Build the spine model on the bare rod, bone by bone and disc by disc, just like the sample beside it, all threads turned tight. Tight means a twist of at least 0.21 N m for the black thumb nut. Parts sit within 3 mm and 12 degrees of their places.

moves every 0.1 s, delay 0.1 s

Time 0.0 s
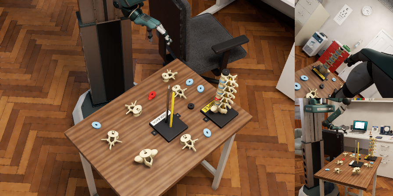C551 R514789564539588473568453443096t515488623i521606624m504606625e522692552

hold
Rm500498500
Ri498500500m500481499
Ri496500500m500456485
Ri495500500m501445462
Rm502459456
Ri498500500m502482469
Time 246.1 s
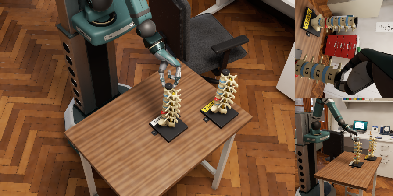C551 R522787498489572432599500483011t515529624i515566625m507544569e464680582

R500498494520516495500m500500497
R500498495516514495500
R499499496510510496500m500500497
hold
R499500498
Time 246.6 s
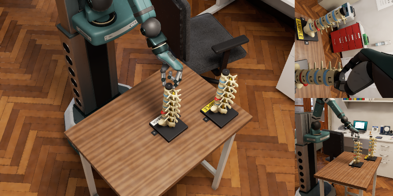C551 R522787498483589459592500461011t515529624i515566625m507544565e464680581

Rt503531487m500501498
hold
R499500497504505498500
R498499496510512495500
R498499494515520491500
R497499493518527487500
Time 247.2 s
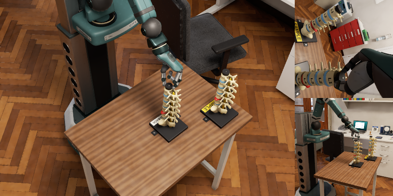C551 R522787498483593467589500453011t515529624i515566625m507545562e464681580

R496499494517529486500
R496500494514526487500
R496500496509519490500
R497500497504510495500
hold
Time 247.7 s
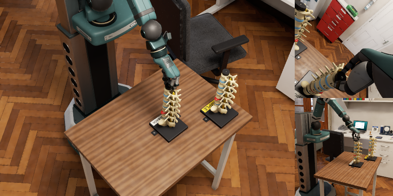C551 R522786497496600497560500420012t515529624i515566625m507545562e464681578

hold
R497500498503508496500
R496500497505515491500
R495501497506518489500
R495501497505517489500
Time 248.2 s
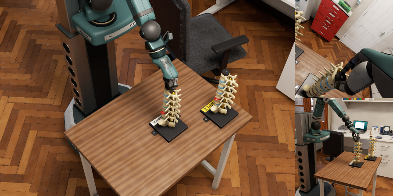C551 R522786497504600502550500413012t515528624i515566625m507545562e464681578

R496501498503511493500
R497500498502505497500
hold
hold
R497501499501505496500
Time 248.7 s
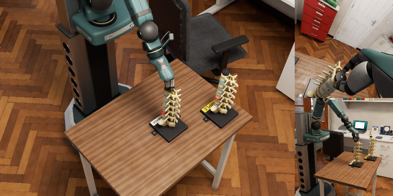C551 R522786497515599506535500406012t515528624i515565625m507545562e463681578

R496501499502511491500
R495501499503517486500
R494502499503521483500
R494502500502522480500
R493502500501521479500
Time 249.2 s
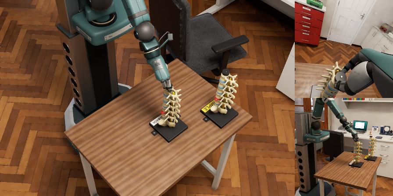C551 R522787497533594504513499401012t515528624i515565625m507545562e462681579

R494502500500517482500
R495502500500512486500
R496502500500507492500
hold
hold
